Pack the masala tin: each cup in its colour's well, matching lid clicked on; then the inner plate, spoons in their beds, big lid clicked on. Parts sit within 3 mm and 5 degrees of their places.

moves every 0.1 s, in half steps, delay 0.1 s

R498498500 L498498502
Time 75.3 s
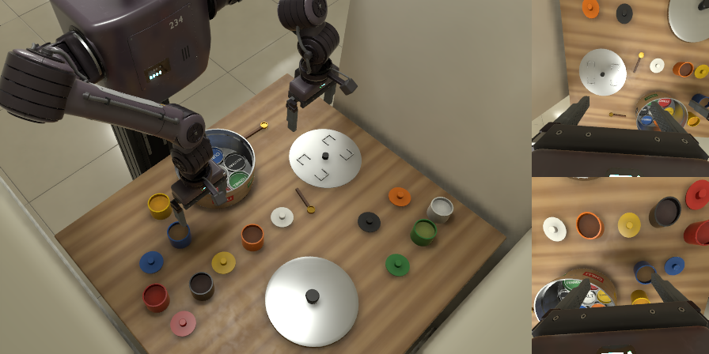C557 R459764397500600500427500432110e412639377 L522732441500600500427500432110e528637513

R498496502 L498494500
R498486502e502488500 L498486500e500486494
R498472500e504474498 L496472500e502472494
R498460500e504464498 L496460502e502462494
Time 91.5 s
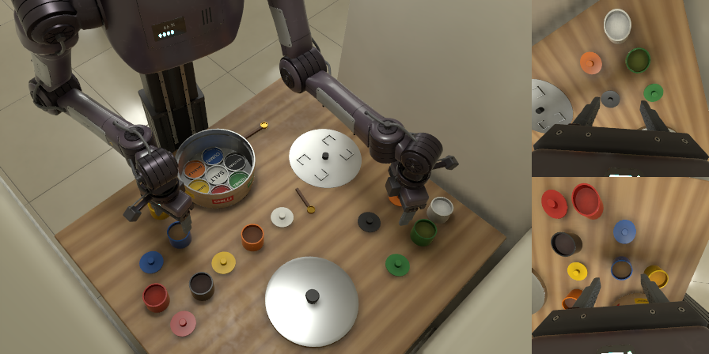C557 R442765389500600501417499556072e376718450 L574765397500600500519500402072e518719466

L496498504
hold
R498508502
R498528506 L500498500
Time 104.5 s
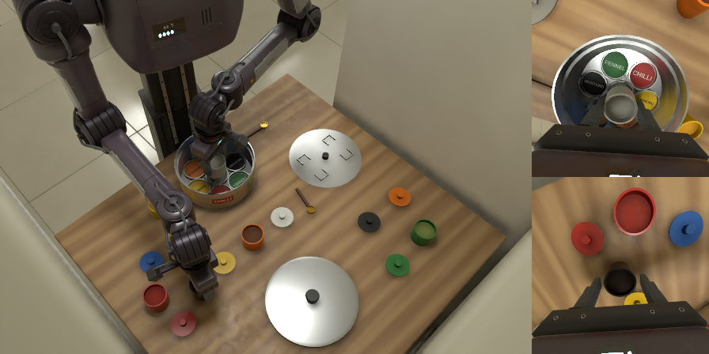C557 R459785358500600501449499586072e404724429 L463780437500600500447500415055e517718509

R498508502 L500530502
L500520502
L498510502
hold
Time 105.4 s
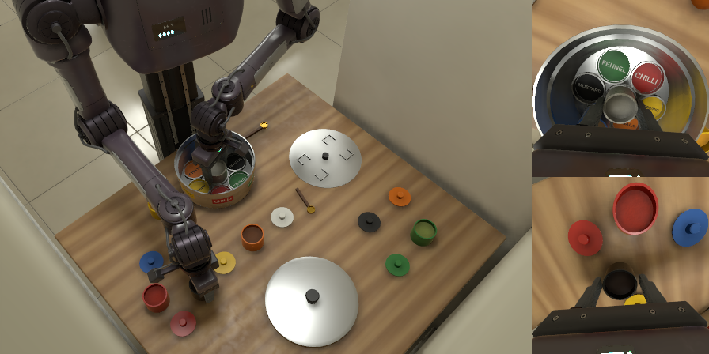C557 R459786358500600501449499586056e404724429 L463785437500600500447500415062e517718509

R500500502500500500460 L500486502
R500498502498500500490 L500472502
R500490502500500500490 L500448500
R498478502500500500490 L502428500
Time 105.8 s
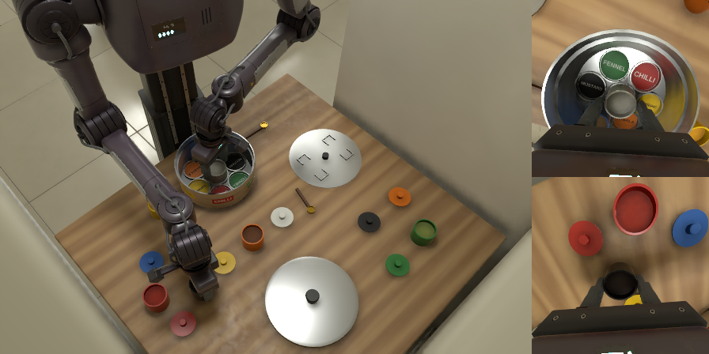C557 R459786358500600501449499586055e404724429 L463779437500600500447500415062e517718509

R500454502 L510430499
R500436502 L524446495
R500434506 L551468483500498500500
R501442514 L578486471500496500500
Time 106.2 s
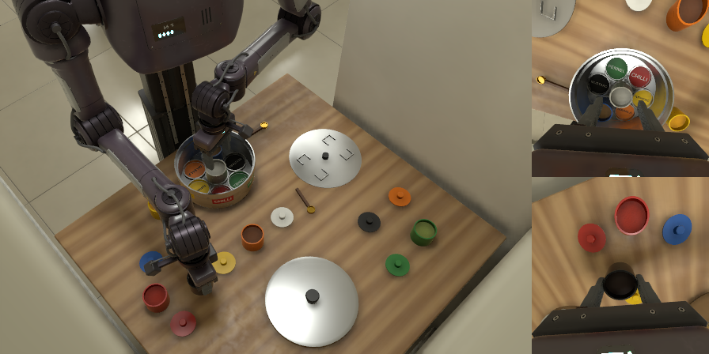C557 R459774358500600500449500586055e402724427 L470767435500600500447500415062e516717512

R506454540 L592498469500496500500
R510466568e475502525 L598504468500496500500
R513478585500498500500e470500532 L598506468500496498500
R515486591e465498526 L596506470500496498500
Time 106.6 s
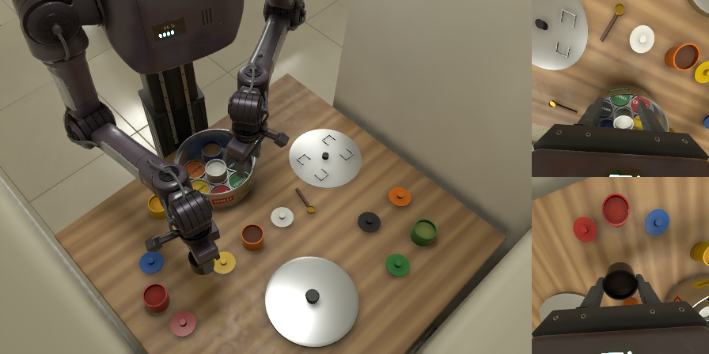C557 R461766371500600500449500586055e396724431 L491767428499600500450500413062e505717517

R515492591502498500500e463496520 L598506468500494498500
R515492591e465496514 L598508466500494498500
R515492591500498500500 L598506464500494498500
R515492593500498500500 L598506464
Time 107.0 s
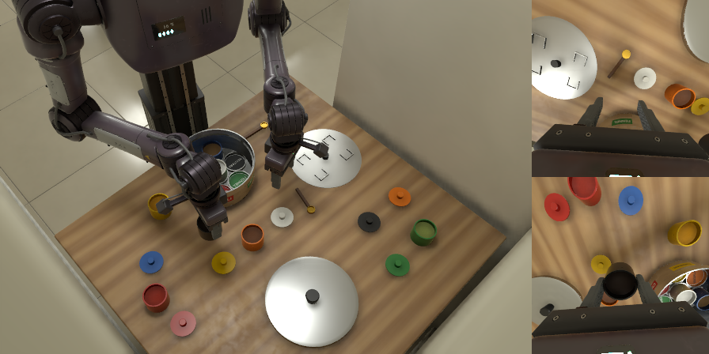C557 R465765391500600500448500585055e387723434 L512769421499600501454500411062e496720509

R515490593 L598506466498496498500
R515490593502496500500 L596506466498494500500
R515492593 L596504466500494500500
R515492593 L596504466500494498500
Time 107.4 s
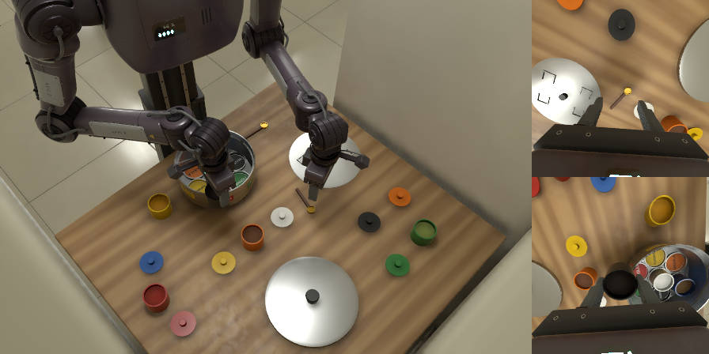C557 R468763411499600500446499584055e382722431 L534770413499600500457500410062e496723494

R515490591500498498500 L598504466500494498500
R515490593 L596504466500494498500
R515492593500498500500 L596504466
R515492593502498500500 L596504468498496498500
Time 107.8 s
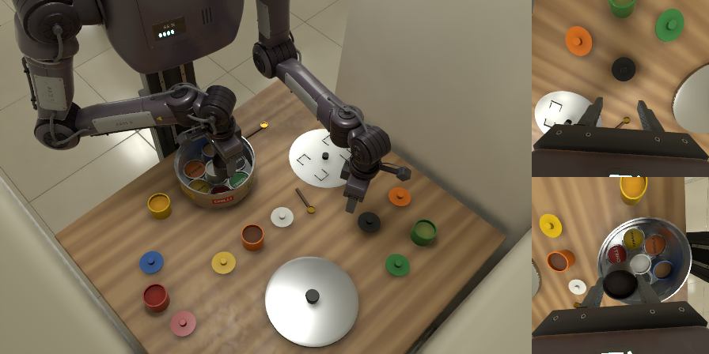C557 R472761432500600500445500583055e384722426 L556772405499600501461500408062e504724479

R515494587502498500500 L596504468498494498500
R512498575 L596504468
R509504552 L596504468500496500500
R504510528 L594504468
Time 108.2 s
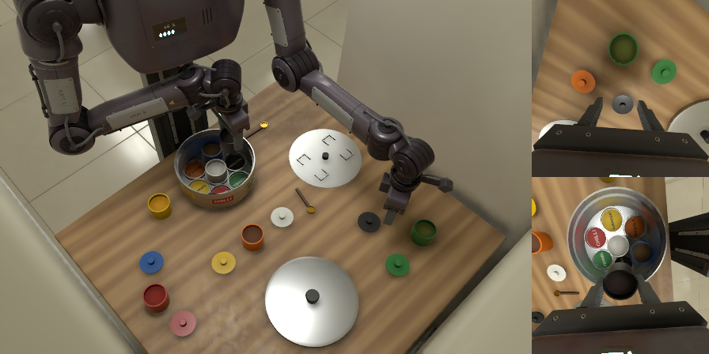C557 R475761447500600500444500583055e390723424 L578773398499600500464500407062e517719465

R499512510 L584506469500496498500
R496512502 L573510474
R496514500 L545512485
R496512502 L518512495
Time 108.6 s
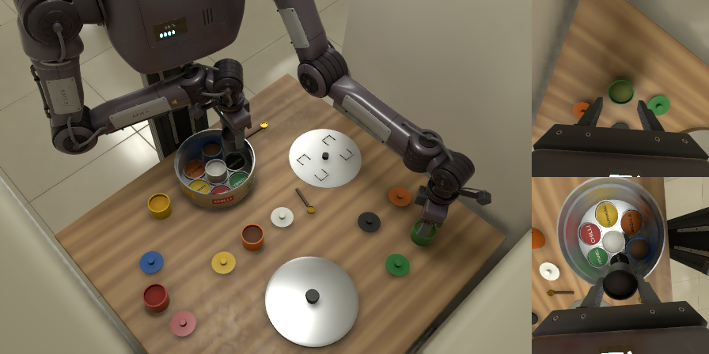C557 R475764448500600501444499583055e389723425 L594776392499600501466500406062e529711456

R496506502 L502508502
hold
hold
hold
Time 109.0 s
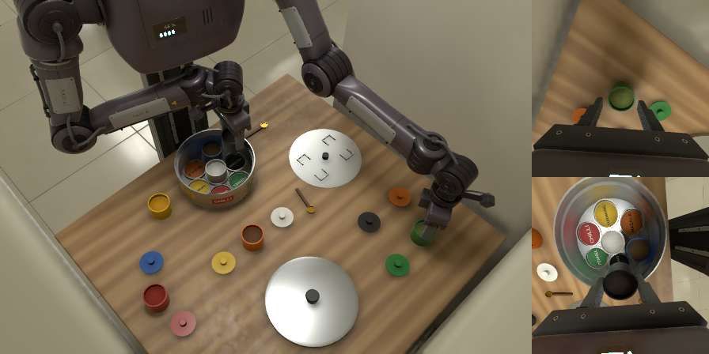C557 R475765449500600501444499583055e389723425 L594777392500600500466500406062e530710455

L498498500
hold
R498510500 L498504500500500500510
R498530498 L496518498
